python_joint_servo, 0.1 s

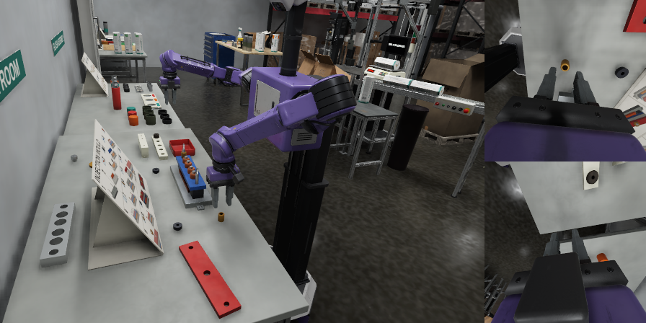R joints 148 100 45 101 -49 -131 -38, 398 -541 178, 0 0 -100, 100 0 0, 27. L joints 140 54 23 130 -64 -65 -16, 381 255 73, -1 0 -100, 100 -1 -1, 36. Torso joints 782. Base. Camera 677 1049 635, -37 -82 -44, -93 37 8
right.servo_j([2.584, 1.750, 0.784, 1.768, -0.849, -2.284, -0.669])
right.gripper.move(0.027)
left.servo_j([2.442, 0.937, 0.394, 2.272, -1.111, -1.142, -0.271])
left.gripper.move(0.036)
torso.move(0.782)
base.move(0.000, 0.000, 0.000)

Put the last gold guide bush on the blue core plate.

right.servo_j([2.584, 1.750, 0.783, 1.768, -0.850, -2.283, -0.670])
left.servo_j([2.412, 0.931, 0.393, 2.266, -1.145, -1.118, -0.266])
